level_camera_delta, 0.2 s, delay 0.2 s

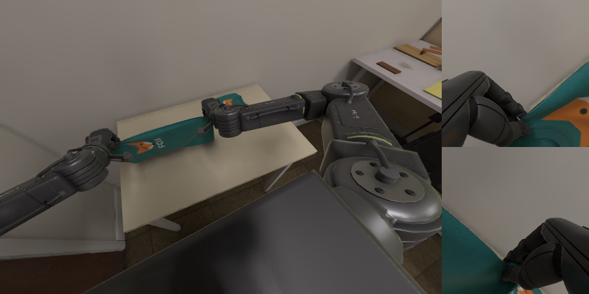R -54 421 419, -17 91 38, -37 -42 83, 0, tips 13 32 105, 19 43 106, 4 43 107, -10 38 102, -23 40 92. L -354 421 287, -17 91 39, 37 42 -83, 1, tips 13 -30 105, 19 -44 106, 4 -44 106, -11 -39 102, -23 -40 92. Base. Camera 598, 0 84 54, 100 0 0

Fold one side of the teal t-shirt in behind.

R490474521500495500500t504536479i496477488m500488493r500500500l500500500 L496489509500495500499t504466480i497522489m500511494r500500500l500500500 B500500500
